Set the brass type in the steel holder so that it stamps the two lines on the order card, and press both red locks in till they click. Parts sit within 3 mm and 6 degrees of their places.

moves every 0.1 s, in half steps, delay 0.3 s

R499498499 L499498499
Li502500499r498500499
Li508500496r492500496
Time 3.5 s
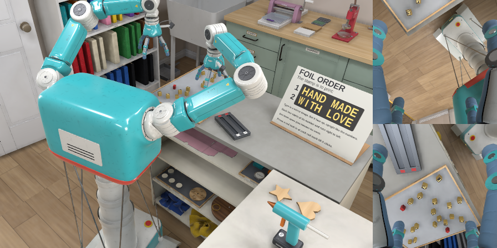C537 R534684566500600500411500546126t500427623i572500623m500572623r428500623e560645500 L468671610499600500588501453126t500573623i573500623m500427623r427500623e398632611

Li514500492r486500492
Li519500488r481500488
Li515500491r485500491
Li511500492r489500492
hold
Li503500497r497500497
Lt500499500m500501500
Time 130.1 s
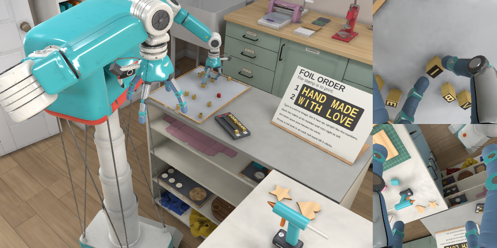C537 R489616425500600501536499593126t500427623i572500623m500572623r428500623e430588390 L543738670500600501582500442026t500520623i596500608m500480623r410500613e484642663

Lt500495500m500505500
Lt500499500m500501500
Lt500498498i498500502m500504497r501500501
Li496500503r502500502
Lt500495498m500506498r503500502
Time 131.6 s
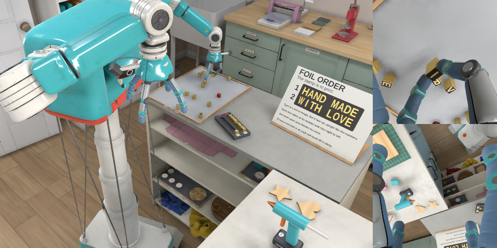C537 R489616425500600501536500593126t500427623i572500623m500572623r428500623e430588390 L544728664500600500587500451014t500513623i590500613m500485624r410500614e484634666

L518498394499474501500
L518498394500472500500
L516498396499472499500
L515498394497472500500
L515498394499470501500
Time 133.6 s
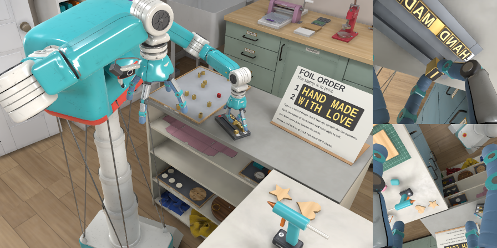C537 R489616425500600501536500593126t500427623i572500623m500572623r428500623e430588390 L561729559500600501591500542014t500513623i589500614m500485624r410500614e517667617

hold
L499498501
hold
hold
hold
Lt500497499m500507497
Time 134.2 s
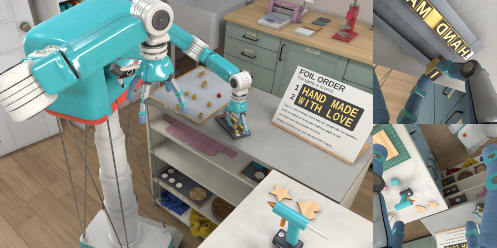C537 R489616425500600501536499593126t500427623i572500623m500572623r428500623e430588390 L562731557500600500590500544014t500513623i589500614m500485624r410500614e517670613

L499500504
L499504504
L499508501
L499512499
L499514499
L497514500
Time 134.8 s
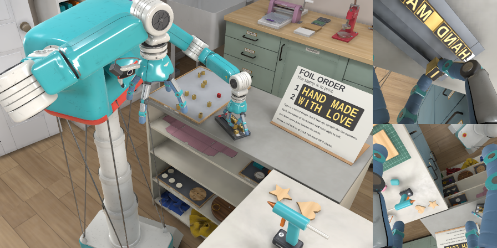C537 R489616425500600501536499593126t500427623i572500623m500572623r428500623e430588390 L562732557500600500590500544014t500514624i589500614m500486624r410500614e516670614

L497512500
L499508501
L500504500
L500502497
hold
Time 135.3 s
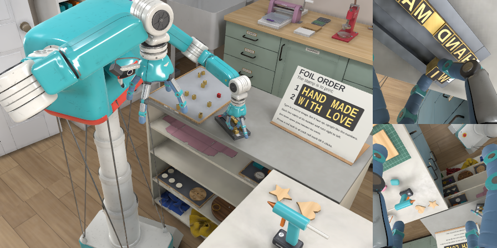C537 R489616425500600501536500593126t500427623i572500623m500572623r428500623e430588390 L561736557500600500590500544014t500514624i589500614m500486624r410500614e516671612

L501498499
L500500500
hold
hold
hold
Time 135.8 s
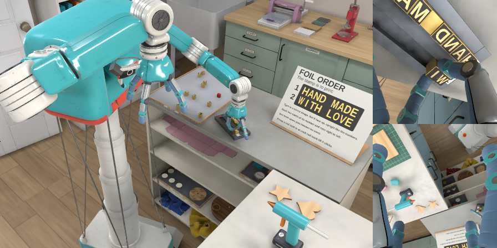C537 R489616425500600501536499593126t500427623i572500623m500572623r428500623e430588390 L562737557500600500590500544014t500514624i589500614m500486624r410500614e516671611

Lt500498499m500503499r499500499
Lt500499500m500501500r499500500
Lt500502500m500498500
Lt500503500m500497500r499500500
Lt500504499m500496499
Lt500504500
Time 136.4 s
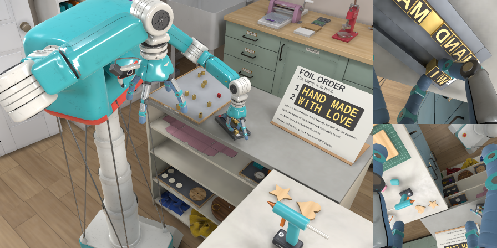C537 R489616425500600501536499593126t500427623i572500623m500572623r428500623e430588390 L562738557500600500590500544015t500515624i589500614m500485624r410500614e516672611

Lt500502500i503500498r498500499
Li505500496m500499500r496500496
L499492501t500499499i505500496
L499480501i504500497m500501500r495500496
L494470506i503500498
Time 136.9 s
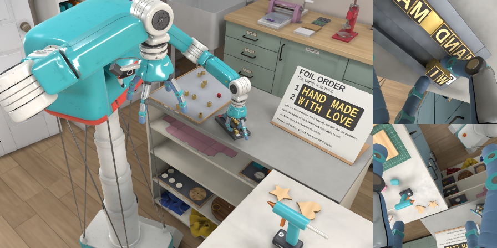C537 R489616425500600501536499593126t500427623i572500623m500572623r428500623e430588390 L562738557500600500590500544024t500519624i591500613m500482623r410500614e516672611

L487464515
L474468533500502500500t500502500m500498500
L461478552
L451486567i501500499
L442492578
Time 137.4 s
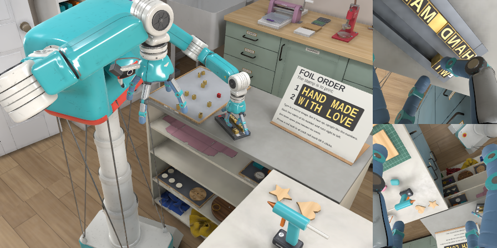C537 R489616425500600501536499593126t500427623i572500623m500572623r428500623e430588390 L560731559500600500590500544022t500518623i596500609m500482623r404500609e516670615

L438496582500502500500
L438498582
L439498581
L438498582501502501500
L436498584
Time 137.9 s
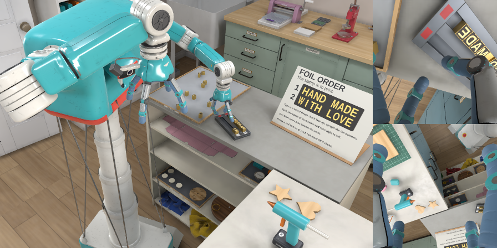C537 R489616425500600501536499593126t500427623i572500623m500572623r428500623e430588390 L545729579501600500591499542026t500520623i595500610m500480623r404500609e505667635

L438498582500502500500
L438498582
L438496582500502500500
L438496582
L438498582500502500500
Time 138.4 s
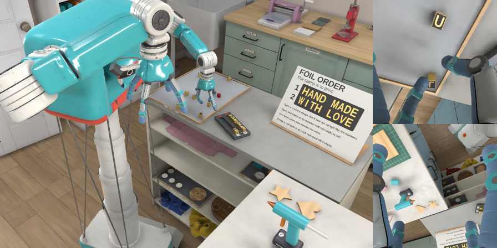C537 R489616425500600501536499593126t500427623i572500623m500572623r428500623e430588390 L528730601500600500591500541026t500520623i595500610m500480623r404500609e490656655

L438498582
L437498585500502500500
L442498578
L449502568
L458508554
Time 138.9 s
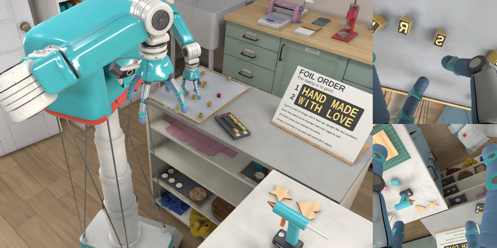C537 R489616425500600501536499593126t500427623i572500623m500572623r428500623e430588390 L511729623500600500592500540026t500520623i595500610m500480623r404500609e476635668

L467514543500502500500
L480514528
L488512514
L494508506
hold
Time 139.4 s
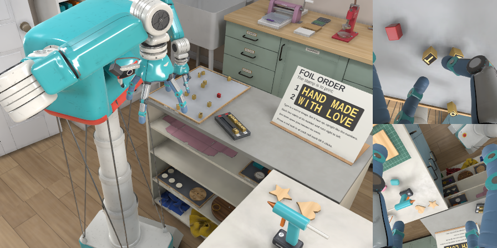C537 R489616425500600501536500593126t500427623i572500623m500572623r428500623e430588390 L499732638500600500592500538026t500520623i595500610m500480623r404500609e471620670

hold
hold
L499504496500502500500
L499512496500504500500
L500518497
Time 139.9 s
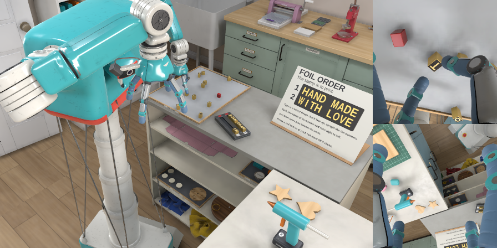C537 R489616425500600501536499593126t500427623i572500623m500572623r428500623e430588390 L498734639500600500592500538026t500520623i595500610m500480623r404500609e469621671

L499518499
L499516499
L500512500t500496500m500505500
L500506500t500495500
Lt500495500m500506500
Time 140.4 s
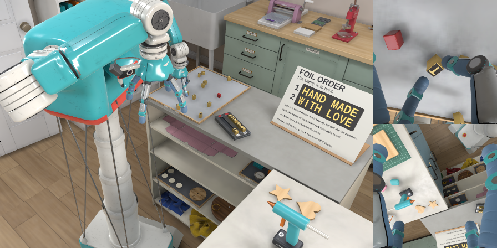C537 R489616425500600501536499593126t500427623i572500623m500572623r428500623e430588390 L498738638500600500593500537026t500520623i595500610m500480623r404500609e468627671

Lt500495500m500506500
Lt500495500m500506500
Lt500499500m500502499
Lt500498498i499500500m500505497r501500501
L499500501i499500501r502500502
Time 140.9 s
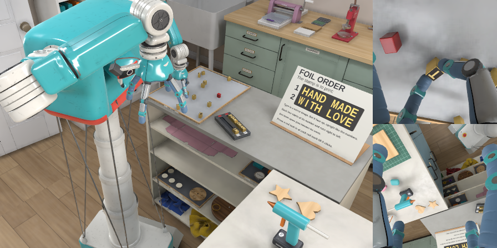C537 R489616425500600501536499593126t500427623i572500623m500572623r428500623e430588390 L498739638500600500593500537015t500514623i595500610m500485624r404500609e467629671

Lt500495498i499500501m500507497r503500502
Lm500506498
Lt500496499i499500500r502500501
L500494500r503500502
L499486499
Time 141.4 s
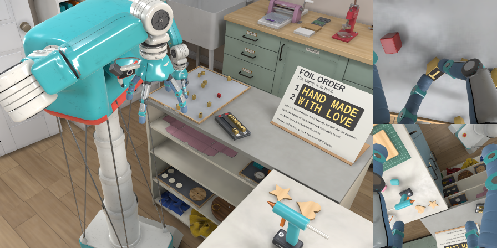C537 R489616425500600501536499593126t500427623i572500623m500572623r428500623e430588390 L498740639500600500593500537014t500514623i593500611m500486623r407500611e467629671

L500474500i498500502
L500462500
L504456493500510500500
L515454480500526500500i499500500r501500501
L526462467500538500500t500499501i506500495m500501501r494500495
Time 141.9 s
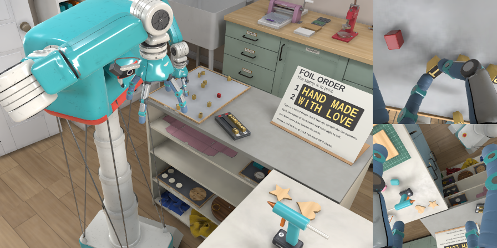C537 R489616425500600501536500593126t500427623i572500623m500572623r428500623e430588390 L498736638500600500593500537010t500512623i592500612m500489623r410500613e468626671

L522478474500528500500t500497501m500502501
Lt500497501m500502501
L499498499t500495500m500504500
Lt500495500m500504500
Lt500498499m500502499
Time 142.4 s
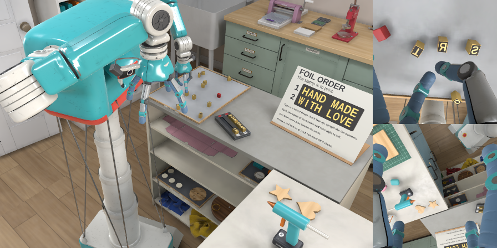C537 R489616425500600501536499593126t500427623i572500623m500572623r428500623e430588390 L503727633500600500599500516003t500509623i595500609m500492623r406500610e475617669

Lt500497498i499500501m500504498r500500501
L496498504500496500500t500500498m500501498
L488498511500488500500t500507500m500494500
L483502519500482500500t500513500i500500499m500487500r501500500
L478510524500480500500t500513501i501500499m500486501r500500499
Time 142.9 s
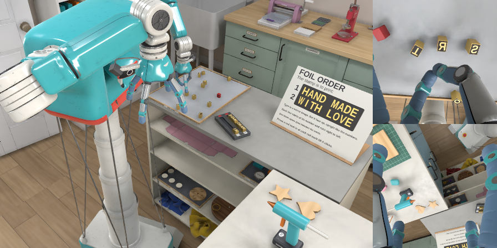C537 R489616425500600501536499593126t500427623i572500623m500572623r428500623e430588390 L503727633500600500599500517000t500506623i596500609m500495623r404500608e475618669

L480518519500480500500r499500499
L487526512500482500500i503500497
L493524507500488500500
L497514503
L499504501
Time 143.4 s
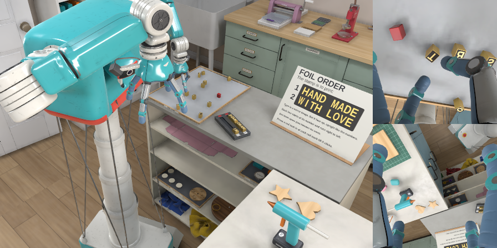C537 R489616425500600501536499593126t500427623i572500623m500572623r428500623e430588390 L498731638500600500594500533024t500519623i594500610m500482623r404500608e471618670

L500500500i502500498
hold
hold
L501504501i502500498
L503512503500498500500
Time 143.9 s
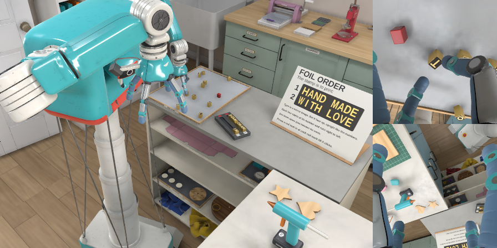C537 R489616425500600501536499593126t500427623i572500623m500572623r428500623e430588390 L498734638500600500593500536026t500520623i594500610m500480623r404500608e468622671

L501516501
L500518500
L499514501
L500510500t500495500m500505500
L500506500t500494500
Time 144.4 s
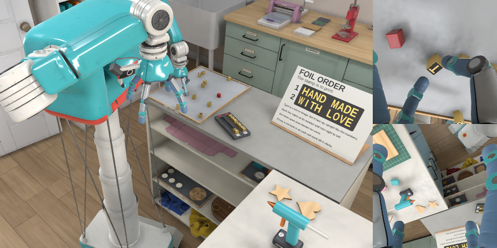C537 R489616425500600501536499593126t500427623i572500623m500572623r428500623e430588390 L498737638500600500593500537026t500520623i594500611m500480623r404500608e467626671

Lt500494500m500505500
L499500501t500494500m500506500
Lt500494500m500506500
Lt500498498m500504498
Lt500497498i501500499m500505497r503500503
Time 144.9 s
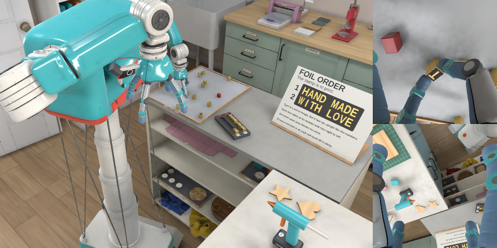C537 R489616425500600501536499593126t500427623i572500623m500572623r428500623e430588390 L498739639500600500593500537016t500514624i594500611m500484624r404500608e466629671

Li499500500r505500504
Lr505500504
L500496500m500504498
L500488500t500497498i502500499r503500502
L500478500501502499500
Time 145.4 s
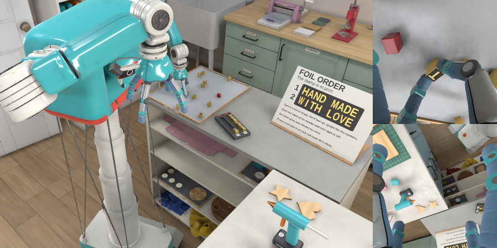C537 R489616425500600501536500593126t500427623i572500623m500572623r428500623e430588390 L498740639500600500593500537014t500513624i592500612m500485624r407500611e466629671

L500464500501516499500
L504454499500534500500
L521454491499544501500i499500500
L543458484500550500500
L560468476500554500500i498500501
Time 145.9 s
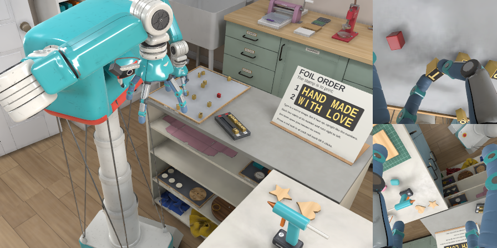C537 R489616425500600501536500593126t500427623i572500623m500572623r428500623e430588390 L498734639501600500596499529015t500513623i592500612m500485624r410500614e468624671

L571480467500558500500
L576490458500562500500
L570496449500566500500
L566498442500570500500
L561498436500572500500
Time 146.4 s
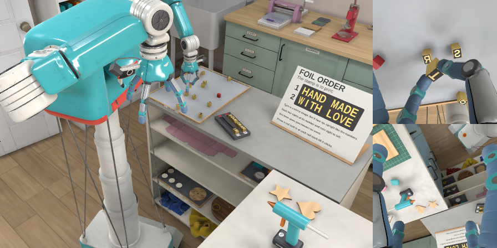C537 R489616425500600501536499593126t500427623i572500623m500572623r428500623e430588390 L513726632500600500598500479015t500513623i590500613m500485624r410500614e479618668

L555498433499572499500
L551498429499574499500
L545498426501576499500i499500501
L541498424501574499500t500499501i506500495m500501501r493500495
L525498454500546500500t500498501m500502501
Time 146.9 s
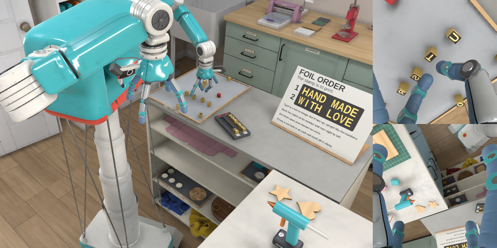C537 R489616425500600501536499593126t500427623i572500623m500572623r428500623e430588390 L530726616500600500564500423009t500511622i590500613m500488622r410500614e487635664

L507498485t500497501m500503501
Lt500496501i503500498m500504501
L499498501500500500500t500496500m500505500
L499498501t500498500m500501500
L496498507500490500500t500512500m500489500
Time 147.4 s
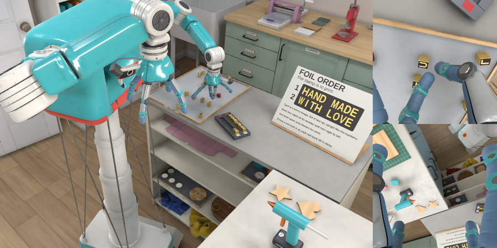C537 R489616425500600501536499593126t500427623i572500623m500572623r428500623e430588390 L537726603500600500526500404004t500509623i595500609m500491623r404500609e497645656

L488496517499476499500t500514500m500487500
L480496531499466499500
L472498543500460500500
L469504552500456500500m500497500
L466514557500454500500
